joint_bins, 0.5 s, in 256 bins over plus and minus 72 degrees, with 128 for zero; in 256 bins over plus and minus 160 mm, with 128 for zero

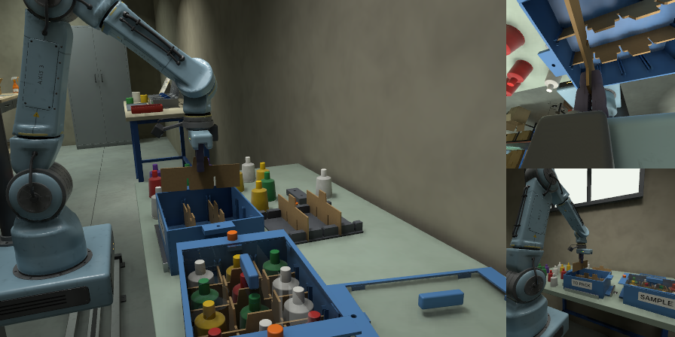R joints 3 7 -4 124 -15 60 -19, 407 -40 166, -3 0 -100, -6 -100 0, 2. Torso joints 451. Base. Camera 253 -996 401, 27 93 -25, 95 -29 -4

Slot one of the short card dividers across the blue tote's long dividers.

128 127 128 130 129 126 124 0 128 128 128 128
